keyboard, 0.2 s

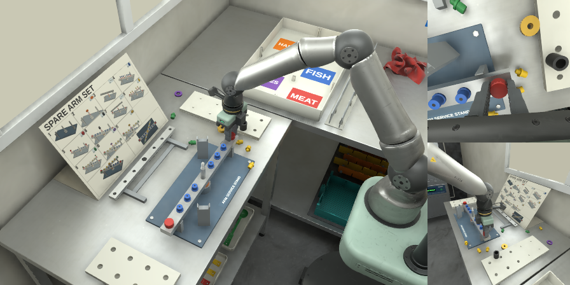R 64 1013 984, 0 100 0, 61 0 79, 25. Camera 1089, 0 73 68, 100 0 0

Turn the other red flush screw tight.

> e24 x6
